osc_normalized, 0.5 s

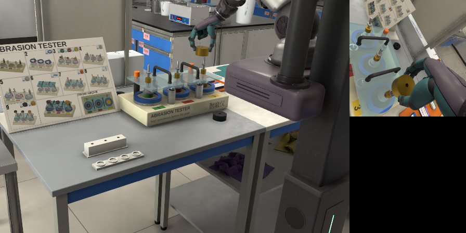R 603 -148 240, 1 -1 -100, 75 66 0, 45, tips 14 16 124, 24 75 125, 6 76 125, -10 43 55, -22 42 51. Base. Camera -577 876 584, 73 -56 -39, -59 -81 6

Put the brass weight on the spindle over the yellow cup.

[-0.047, -0.032, -0.040, 0.000, 0.000, 0.000, 0.37, 0.000, 0.000, 0.000, 0.000, 0.000, 0.000, 0.000, 0.000, 0.000, 0.000, 0.000, 0.000, 0.000, 0.000, 0.000, 0.000, 0.000, 0.000]
